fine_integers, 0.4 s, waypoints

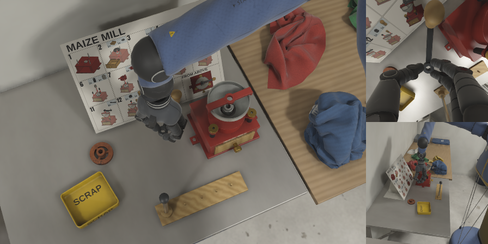R 674 -101 121, 0 1 -100, -78 -63 -1, 14, tips 0 -18 175, 15 17 177, -15 19 178. Base. Camera 249 66 1213, 35 -19 -92, -50 -86 -1
67378,-10076,12101,-28287,13475,84,1350,0,-1801,17543,1517,1743,17748,-1517,1856,17760,0,0,0

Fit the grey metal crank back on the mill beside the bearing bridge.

67164,-11126,24838,-28053,14130,115,0,0,1165,15963,1517,-655,16643,-1517,-750,16665,0,1,1
